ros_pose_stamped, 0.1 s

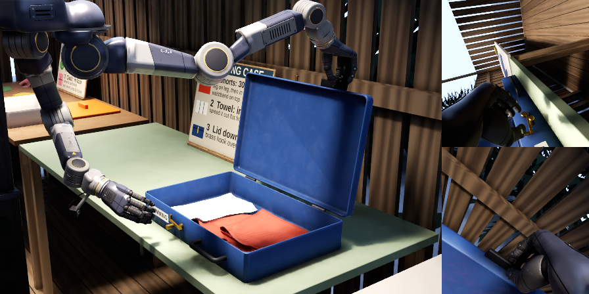R 769 -356 439, 10 0 -100, 100 0 10, 3, tips 16 35 123, 23 53 125, 4 53 125, -12 53 122, -28 51 110. L 267 -125 80, 83 -23 -50, 27 96 0, 21, tips 15 -29 124, 21 -65 126, 4 -65 125, -13 -65 122, -28 -68 109. Base. Camera -431 -1454 716, 56 78 -28, 81 -59 -1
right_pose: {position: {x: 0.7695, y: -0.3556, z: 0.4389}, orientation: {x: 0.707, y: 0.705, z: 0.036, w: 0.034}}
right_gripper: {position: 0.0026}
right_thumb: {thumb_x: 0.0157, thumb_y: 0.0351, thumb_z: 0.1233}
right_index: {index_x: 0.0226, index_y: 0.0525, index_z: 0.1248}
right_middle: {middle_x: 0.0044, middle_y: 0.0529, middle_z: 0.1248}
right_ring: {ring_x: -0.0124, ring_y: 0.0532, ring_z: 0.1220}
right_little: {little_x: -0.0279, little_y: 0.0509, little_z: 0.1097}
left_pose: {position: {x: 0.2665, y: -0.1250, z: 0.0804}, orientation: {x: 0.118, y: 0.858, z: -0.067, w: 0.496}}
left_gripper: {position: 0.0212}
left_thumb: {thumb_x: 0.0152, thumb_y: -0.0288, thumb_z: 0.1241}
left_index: {index_x: 0.0212, index_y: -0.0649, index_z: 0.1258}
left_middle: {middle_x: 0.0042, middle_y: -0.0652, middle_z: 0.1254}
left_ring: {ring_x: -0.0127, ring_y: -0.0655, ring_z: 0.1216}
left_little: {little_x: -0.0276, little_y: -0.0677, little_z: 0.1090}
base: {forward: 0.0000, left: 0.0000, turn_left: 0.000}

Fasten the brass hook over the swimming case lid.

right_pose: {position: {x: 0.7694, y: -0.3551, z: 0.4394}, orientation: {x: 0.708, y: 0.704, z: 0.037, w: 0.034}}
right_gripper: {position: 0.0000}
right_thumb: {thumb_x: 0.0182, thumb_y: 0.0597, thumb_z: 0.1127}
right_index: {index_x: 0.0201, index_y: 0.0377, index_z: 0.1180}
right_middle: {middle_x: 0.0044, middle_y: 0.0440, middle_z: 0.1211}
right_ring: {ring_x: -0.0114, ring_y: 0.0470, ring_z: 0.1194}
right_little: {little_x: -0.0270, little_y: 0.0493, little_z: 0.1096}
left_pose: {position: {x: 0.2668, y: -0.1248, z: 0.0804}, orientation: {x: 0.118, y: 0.858, z: -0.067, w: 0.496}}
left_gripper: {position: 0.0214}
left_thumb: {thumb_x: 0.0153, thumb_y: -0.0286, thumb_z: 0.1242}
left_index: {index_x: 0.0216, index_y: -0.0648, index_z: 0.1250}
left_middle: {middle_x: 0.0043, middle_y: -0.0657, middle_z: 0.1249}
left_ring: {ring_x: -0.0127, ring_y: -0.0657, ring_z: 0.1216}
left_little: {little_x: -0.0275, little_y: -0.0678, little_z: 0.1090}
base: {forward: -0.0002, left: 0.0000, turn_left: 0.000}
